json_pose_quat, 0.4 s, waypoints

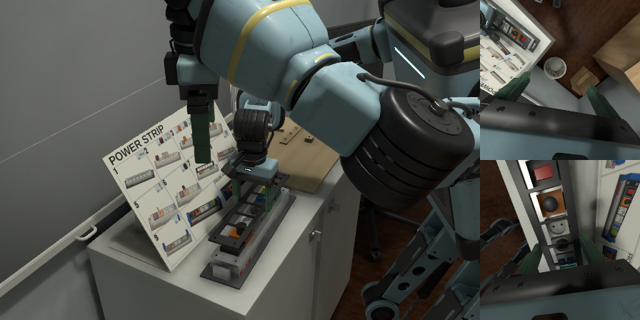R 435 -66 99, 0 0 -100, 90 -44 0, 71. L 509 263 459, 0 0 -100, 0 100 0, 110. Base. Camera 457 838 753, 1 -86 -51, -100 1 -2
{"right": {"position": [0.435, -0.066, 0.099], "rotation": [0.000, -0.847, -0.531, 0.000], "gripper": 0.071}, "left": {"position": [0.509, 0.263, 0.459], "rotation": [0.001, 0.000, 1.000, -0.002], "gripper": 0.110}, "base": [0.000, 0.000, 0.000]}

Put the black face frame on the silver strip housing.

{"right": {"position": [0.435, -0.066, 0.096], "gripper": 0.061}}
